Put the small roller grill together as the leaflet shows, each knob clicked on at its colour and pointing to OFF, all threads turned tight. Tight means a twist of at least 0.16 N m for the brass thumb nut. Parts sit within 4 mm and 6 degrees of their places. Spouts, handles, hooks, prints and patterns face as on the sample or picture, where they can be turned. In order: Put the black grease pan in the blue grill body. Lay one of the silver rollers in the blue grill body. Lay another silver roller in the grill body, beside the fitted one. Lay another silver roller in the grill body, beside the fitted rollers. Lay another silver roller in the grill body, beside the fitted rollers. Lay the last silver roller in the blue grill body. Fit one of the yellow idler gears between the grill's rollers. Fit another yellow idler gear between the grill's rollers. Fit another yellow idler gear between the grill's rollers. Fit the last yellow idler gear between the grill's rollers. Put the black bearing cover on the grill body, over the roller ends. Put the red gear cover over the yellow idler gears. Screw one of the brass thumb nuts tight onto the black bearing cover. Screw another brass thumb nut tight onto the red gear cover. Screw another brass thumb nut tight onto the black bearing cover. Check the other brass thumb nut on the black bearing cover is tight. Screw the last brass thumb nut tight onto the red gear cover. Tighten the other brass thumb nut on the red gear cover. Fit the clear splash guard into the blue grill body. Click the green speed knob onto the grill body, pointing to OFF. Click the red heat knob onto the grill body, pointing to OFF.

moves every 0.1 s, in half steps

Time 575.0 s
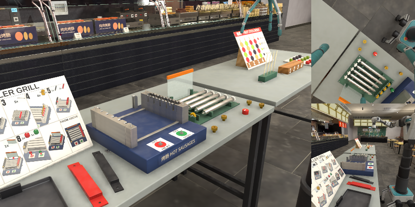C522 R622542574500600500440500420175t500404700i583548700m417548700e705486540

R501496496
B500502500
B502509500
B504519500
B506529500
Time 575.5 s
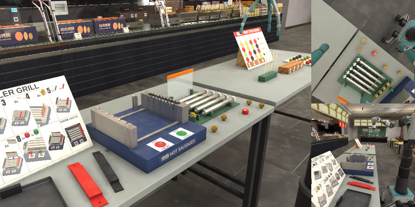C522 R619543572500600499440500420175t500404700i583548700m417548700e702486537

B507537499
B508545499
B510552500
B511557500
B512561499
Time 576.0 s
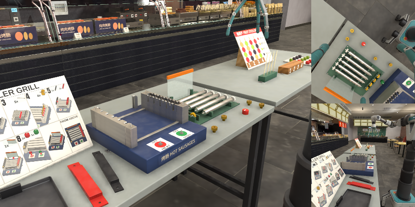C522 R598542553500600500440500420175t500404700i583548700m417548700e683486521

B513565499
B514568499
B513569499
B513569500
B513568500
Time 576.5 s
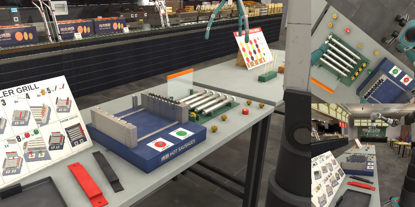C522 R571542528500600500440500420175t500404700i583548700m417548700e657486495

B513565499
R502500500 B512561499
B511556500
B510550500
B508543499
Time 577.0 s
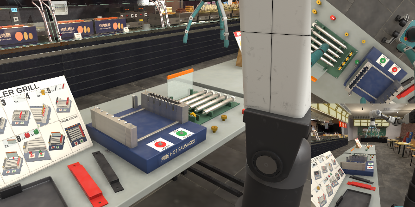C522 R548542507501600500440500420175t500404700i583548700m417548700e634486474

B507535499
B505526500
B503517500
B501508500
hold
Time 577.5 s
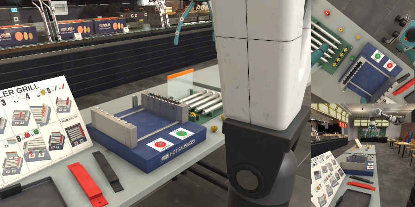C522 R541542500501600500439500420175t500404700i583548700m417548700e625486465

hold
hold
hold
hold
hold
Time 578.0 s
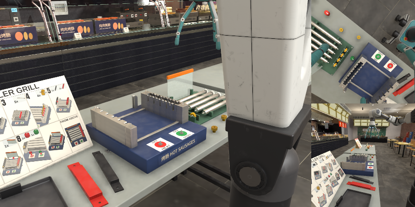C522 R542542501500600500439500420175t500404700i583548700m417548700e624486465

hold
hold
hold
hold
R483506477500496500500t500504500i496498500m504498500
R462516454502492500500t500510500i492495500m508495500
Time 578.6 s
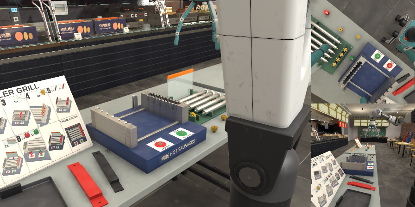C522 R540543499500600500440500420174t500406700i581547700m419547700e624486465

R435530427502486498500t500512500i490494500m510494500
R414540403502482498500t500511500i490495500m510495500
R398548387502478498500t500511500i490495500m510495500
R392552378502474498500t500511500i491495500m509495500
R390554376504472499500t500511500i491494500m509494500
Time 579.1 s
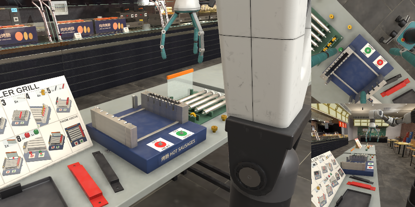C522 R523551481502600502451503413136t500426700i565538700m435538700e614489471

R388554374504470499500t500511500i491494500m509494500e395534542
R388556374504468499500t500511500i491494500m509494500
R388554374504466499500t500511500i490495500m510495500
R388556372504464499500t500511500i490495500m510495500
R388556372504462501500t500511500i490495500m510495500
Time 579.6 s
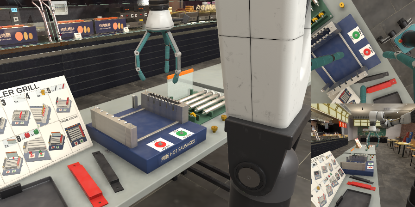C522 R501563458503600506472506404101t500444700i550529700m450529700e589497479

R388554372504462501500t500511500i490494500m510494500
R388554372504462501500t500512500i490494500m510494500e349550497
R390554374506462501500t500512500i490494500m510494500
R390554374506462501500t500512500i490494500m510494500
R390556374506460501500t500512500i490494500m510494500
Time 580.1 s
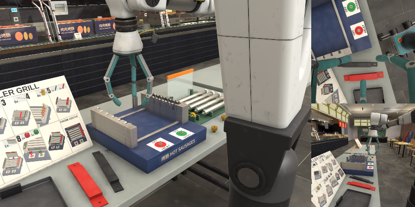C522 R479574434501600509497509400064t500463700i534520700m466520700e557508478

R390556374506460503500t500512500i489494500m511494500
R390558374506460503500t500506500i489494500m511494500
R390558374506462503500t500506500i495497500m505497500
R390560376506462503500t500501500
R392560376506464503500t500511498i490494497m510494497
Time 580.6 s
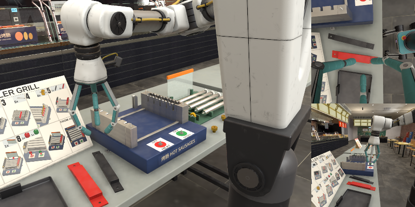C522 R457586411498599513523513404041t500474700i524514700m476514700e527517466

R392562376505464505500t500502500i498499500m502499500
R394564376503464505500t500508498i490494497m510494497
R394568378503466505500t500496501i504502501m496502501
R395570381503468505500
R395574383503470505500
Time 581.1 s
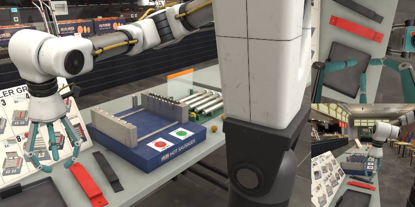C522 R436599388493599515544516412035t500476700i520512699m479512699e505523446

R399580385503470505500e420520380
R408586394503474505500
R420588408503478505500
R445580434501484504500
R467566459501488504500
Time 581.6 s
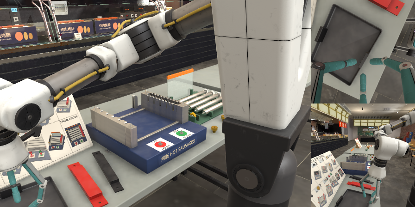C522 R420615370490598515557518420036t500475700i521512699m479512699e492528423

R484544482
hold
hold
hold
hold
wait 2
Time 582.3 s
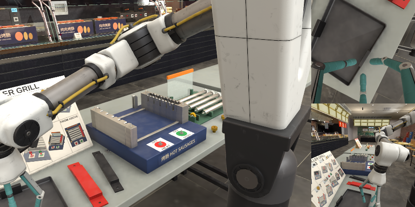C522 R418620368488598515559519421036t500475700i521512699m479512699e491530420

hold
R503496496
hold
R501496496
R501498496
R501498496
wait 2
R505516505
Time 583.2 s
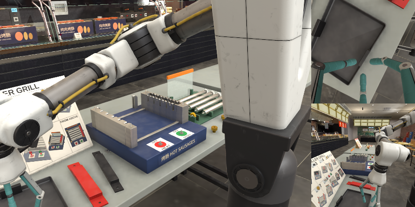C522 R418619368488598515559519421036t500475700i521512699m479512699e491530420

R507534509500502498500
R509554511
R505560507
R504558501
R502548498
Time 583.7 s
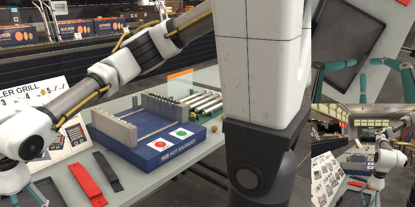C522 R419629370489598515558519421036t500475700i521512699m479512699e493534418

R500530498
hold
hold
hold
hold
Rt500503500i498499500m502499500
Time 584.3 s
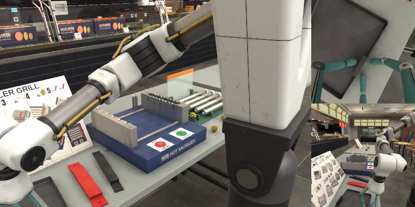C522 R419633370489598515558519421036t500476700i521512699m479512699e493536417

Rt500505500i496498500m504498500
Rt500505500
Rt500505500i496498500m504498500
Rt500505500i497498500m504498500
Rt500501500i497498501
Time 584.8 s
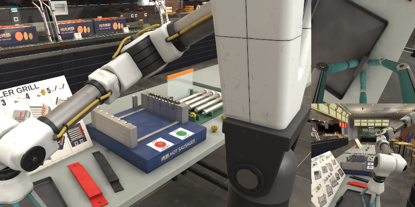C522 R419633370489598516558519421023t500483700i516509699m484509699e493536417

Ri497498500m503498500
Ri496498500m503498500
Ri495497500m503498501
Rm503498500
Ri496497500m504498500
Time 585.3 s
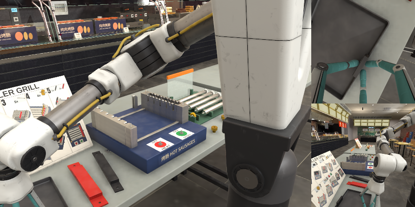C522 R419633370489598515558519421016t500482700i510506700m489507700e493536417

Ri495497500m505497500
Ri495497500
Ri495497500m504497500
Ri495497500m505497500
Ri496497499
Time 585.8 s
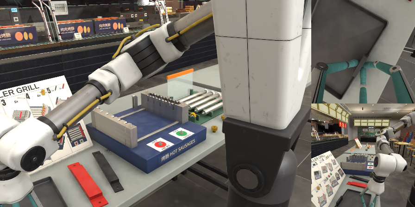C522 R419633370489598515558519421009t500481700i505504701m494504700e493536417

Rt500516494i481489490m518489491
Rt500532487i464479477m535479478
Rt500543479i452472464m548473464
Rm547473465
hold
hold
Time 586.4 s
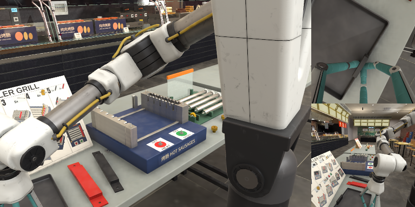C522 R419633370490598515558518421003t500485698i503503699m497503699e493536417

R500480498
R502458500
R505426505
R512402514500498502500
R531386539
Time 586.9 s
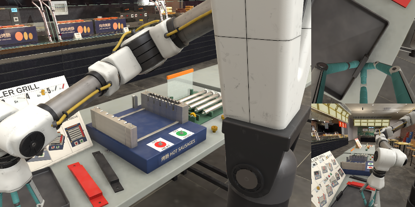C522 R420624370489598515558518421003t500485698i503504699m497504699e493533421

R549380567502496500500e528442605
R568390594502496500500e546442621
R580400610502496500500
R589416619502496498500
R592424624502494498500
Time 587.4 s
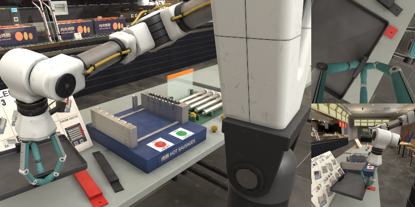C522 R432604388489598514560518422003t500485698i503504699m497504699e503523444

R595434628
R595442628500494500500
R595446630500494500500
R595450630
R597452630502494498500
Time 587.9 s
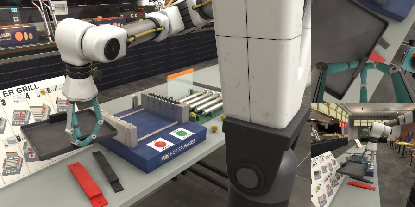C522 R450593413488598513563517425003t500485698i503504699m497504699e526515466

R597454630502494498500
R597458632502494500500
R597462632502494500500e658450554
R599466635502494500500
R599468635
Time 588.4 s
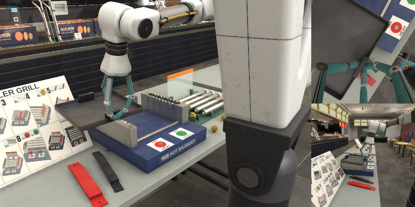C522 R469586440488599512567517427003t500485698i503504699m496504699e555506478

R599474633502496500500
R599480635502496500500
R599492635504494501500
R597506632
R587528617
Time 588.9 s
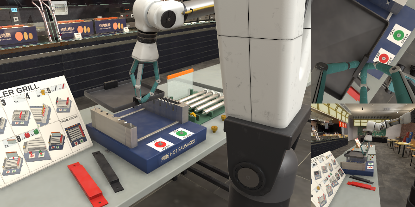C522 R488584467488599512569517430003t500485698i503504699m497504699e584499480

R573548597502498500500
R550558565502498500500
R529556536e523504493
R512538514
hold
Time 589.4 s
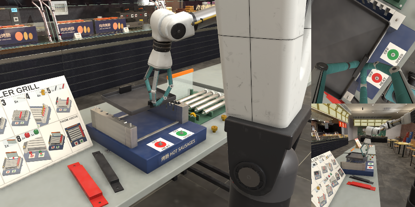C522 R498594480488599512570517431003t500485698i503504699m496504699e595500478

hold
hold
hold
hold
hold
hold
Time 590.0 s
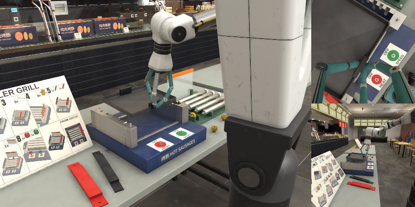C522 R498595480488599512570517431003t500485698i503504699m496504699e595500478

R499494496
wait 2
R498504500498498498500
R496516499495498493500
R496526501495498491500
R496534499495500493500
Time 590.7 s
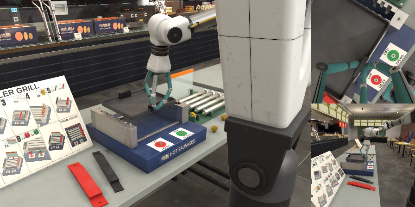C522 R497598480492599510571513431003t500485698i503504699m496504699e592500478

R498546498
R501558496
R501568496
R500572498
R500566498
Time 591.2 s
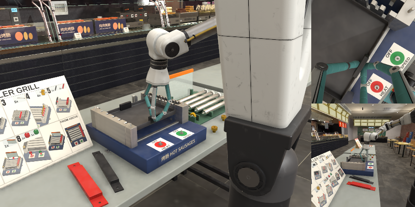C522 R497611480493599508571511430003t500485698i503504699m496504699e588505478

R501554496
R501540496
R501530496
R501518496
hold
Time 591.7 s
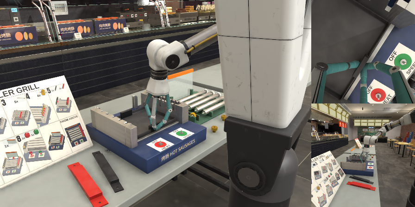C522 R497618480493599508571511430003t500485698i503504699m496504699e586508478

hold
hold
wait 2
R500498498500500500500t500521492i474484486m525485486
Rt500499500i500500501m500500501
Ri501500500m499500500
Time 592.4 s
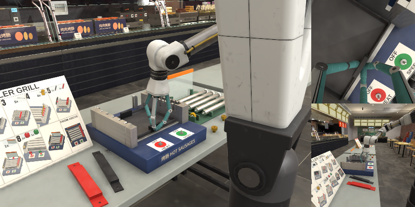C522 R497618480493599508571511430006t500483698i504504700m495504700e586509478

Rt500499500i501501500m499501500
Rt500499500i501501499m499501499
Rt500498499i502501499m499501499
Rt500490501i511505500m490505500
Rt500489501i513506500m488506500
Rt500493501
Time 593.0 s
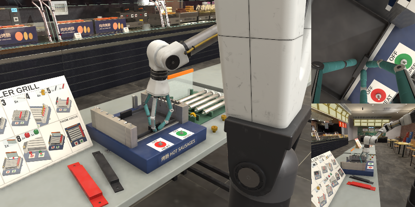C522 R497619480493599508571511430027t500474699i514509699m486509700e586509478

Rt500500501m495502500
Rt500503500i502500500
Rt500504500
Rt500504500
hold
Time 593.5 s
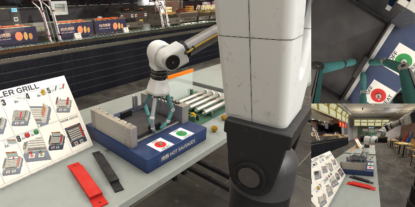C522 R497619480493599508571511430032t500476699i519511699m481511699e586509478

hold
hold
R500470498t500497500i503502500m497502500
R502442498500504500500t500494500i506504500m494503500
R508408501500530500500i506503500m494503500
R519390507498562498500
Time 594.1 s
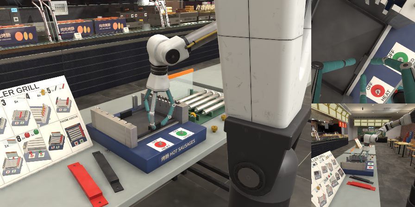C522 R498612481493599508569511428042t500472699i524514699m476514700e588506478

R536394519498596498500e538458499
R552410529496620497500e543464496
R566434537494634497500e549468493
R573452540494640499500e548474490
R575466541494642499500
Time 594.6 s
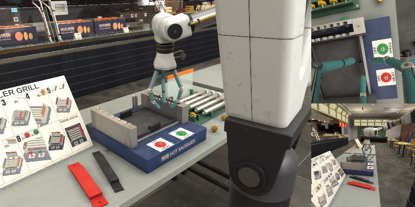C522 R508596486500600508501508400045t500471699i525514699m475514700e596500477

R575474543496644501500
R575480543496644501500
R575486541495644503500
R575488541497642504500
R577492543497642504500
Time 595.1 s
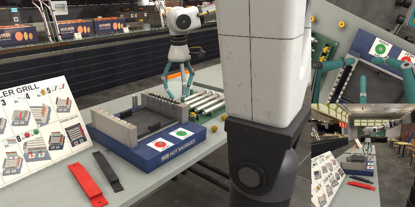C522 R522593495504600502418504443045t500471699i525514699m475514700e607496474

R579494543499642504500
R583496546499644504500
R588504547501644504500
R590510547501640504500
R577522541501620504500
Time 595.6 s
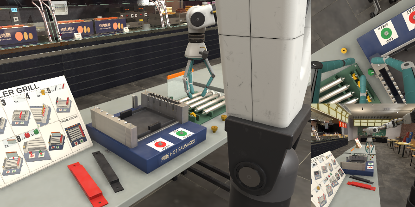C522 R538593504501600499406502534045t500471699i525514699m475514700e618493469

R560532531502594502500
R536528517502560500500
R517516506502532500500
R506504501
hold
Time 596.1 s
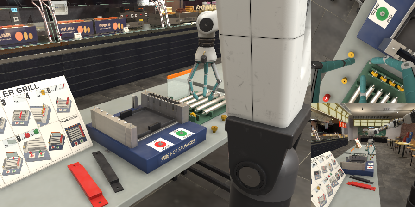C522 R546598508500600500428500570045t500471699i525514699m475514700e622492467

hold
hold
hold
B501495500
B503485501
B506473501
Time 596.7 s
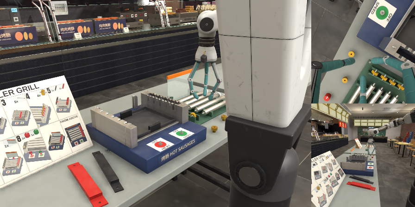C522 R546597509500600500429500570045t500471699i525514699m475514700e623492469

B508463502
B510455502
B511448502
B512445502
B512444502
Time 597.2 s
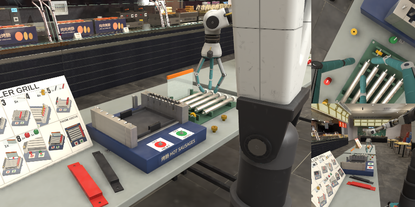C522 R557598533500600500428500570045t500471699i525514699m475514700e632492492

B512445502
B512448502
B511453502
B509459502
B507467502
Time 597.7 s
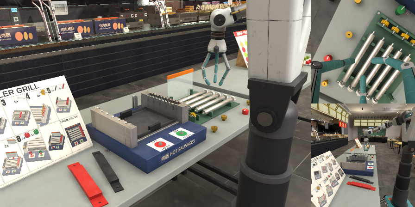C522 R567598559500600500428500569045t500471699i525514699m475514700e643492518

B505477501
B502488500
hold
hold
hold
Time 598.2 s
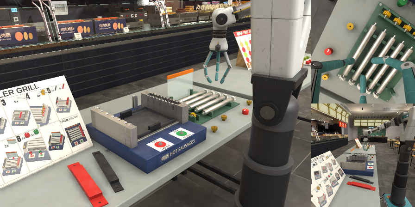C522 R569598564500600500427500569045t500471699i525514699m475514700e645492523

hold
hold
hold
hold
hold
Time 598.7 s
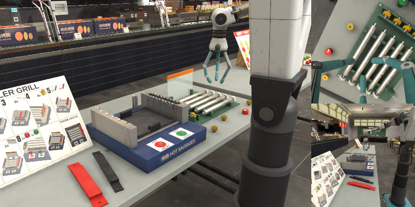C522 R569598564500600500427500569045t500471699i525514699m475514700e645492524

hold
hold
R505520497
R509548495
R515584494500502500500
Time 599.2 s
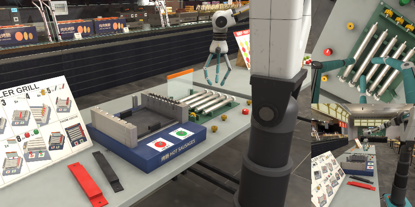C522 R570602564500600500427500569045t500471699i525514699m475514700e645492524

R517606494
R517606492
R513588494502502500500
R509556493
hold
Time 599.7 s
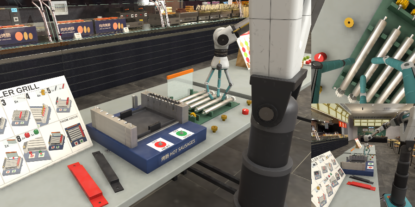C522 R572619563500600500428500570045t500471699i525514699m475514700e641497526

R503508496
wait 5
R502498498
hold
hold
R500496498
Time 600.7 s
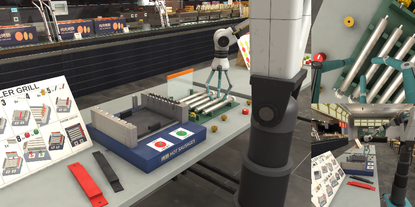C522 R573620563500600500429500570045t500471699i525514699m475514700e641497526

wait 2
R500518498
R500540498
R501552496
R501550496
R500532498
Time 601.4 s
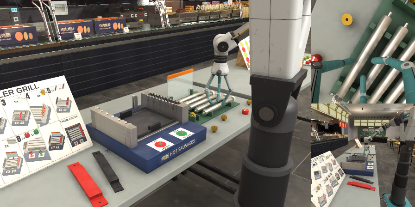C522 R573627563500600500429500570045t500471699i525514699m475514700e638500527

R501516496
hold
hold
hold
Rt500502500i498499500m503499500
Rt500505500i496498500m504497500
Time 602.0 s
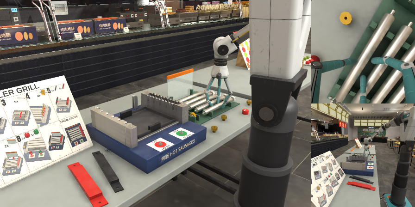C522 R573629563500600500429500570044t500472699i525514699m475514700e637501527

Ri496498500m504497500
Rt500505500i496498500m504497500
Rt500499500i496498500m505498500
Rt500499500i496498500m505498500
R498498498i496498500m505498500
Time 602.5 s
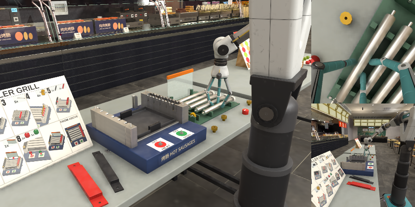C522 R573629563500600500429500570032t500475700i518511699m483510700e637501527

Ri496498500m504497500
Ri496498500m504497500
Ri496497500m504497500
Ri496497500m505497500
Ri496497500m505497500
